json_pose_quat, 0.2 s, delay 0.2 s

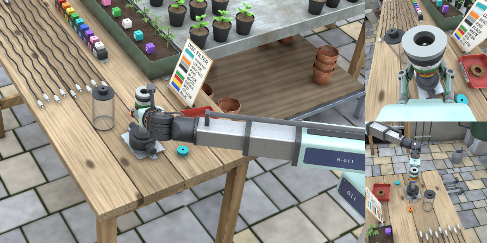R 519 -648 152, -23 -85 -47, -97 26 0, 54. Base. Camera 1253 625 1421, -43 -61 -67, -85 52 7
{"arm": {"position": [0.519, -0.648, 0.152], "rotation": [0.409, 0.522, -0.679, 0.314], "gripper": 0.054}, "base": [0.000, 0.000, 0.000]}

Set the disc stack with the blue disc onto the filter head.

{"arm": {"position": [0.519, -0.648, 0.105], "rotation": [0.409, 0.522, -0.680, 0.314], "gripper": 0.044}}
